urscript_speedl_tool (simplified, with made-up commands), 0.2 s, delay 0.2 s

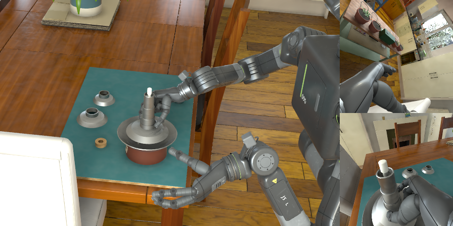R 0 1045 1520, -42 75 -51, -78 0 63, 33, tips 15 14 124, 15 79 126, 7 45 62, -10 43 56, -22 42 51. L 43 827 991, -95 1 31, 28 -41 87, 96, tips 15 12 123, 21 -106 124, 4 -106 125, -13 -107 122, -28 -104 102. Base. Camera 1958, 4 55 83, 100 -6 0

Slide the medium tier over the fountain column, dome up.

right: speedl(in_tool([-0.014, 0.077, -0.098, 0.00, 0.00, 0.00]), a=5)
right: rq_move(93)
right: set_thumb([0.000, -0.049, 0.000])
right: set_index([0.000, 0.049, 0.001])
right: set_middle([0.000, 0.001, 0.018])
right: set_ring([0.000, -0.006, 0.019])
right: set_little([0.002, -0.005, 0.015])
left: speedl(in_tool([0.001, 0.002, -0.002, 0.00, 0.00, 0.00]), a=5)
left: rq_move(0)
left: set_thumb([0.000, 0.000, 0.000])
left: set_index([0.000, 0.000, 0.000])
left: set_middle([0.000, 0.000, 0.000])
left: set_ring([0.000, 0.000, 0.000])
left: set_little([0.000, 0.000, 0.000])
set_base([0.000, 0.000, 0.00])
